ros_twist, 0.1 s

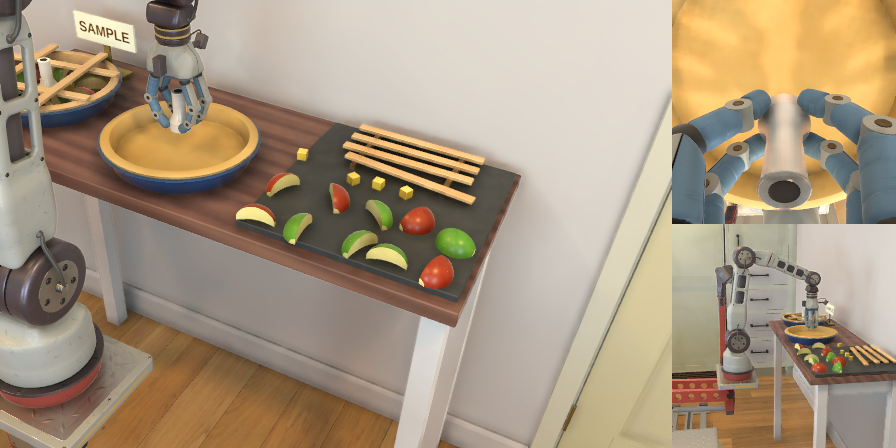R 722 13 81, 1 -1 -100, 1 -100 1, 18, tips 19 -17 146, 18 18 146, -18 18 147, -18 -17 146. Base. Camera -177 -669 683, 75 30 -60, 42 -91 7

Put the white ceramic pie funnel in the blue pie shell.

twist: {linear: {x: 0.001, y: 0.000, z: -0.085}, angular: {x: 0.00, y: 0.00, z: 0.00}}
gripper: {position: 0.003}
thumb: {thumb_x: 0.000, thumb_y: 0.000, thumb_z: 0.000}
index: {index_x: 0.000, index_y: 0.000, index_z: 0.000}
middle: {middle_x: 0.000, middle_y: 0.000, middle_z: 0.000}
ring: {ring_x: 0.000, ring_y: 0.000, ring_z: 0.000}
cmd_vel: {linear: {x: 0.000, y: 0.000}, angular: {z: 0.00}}
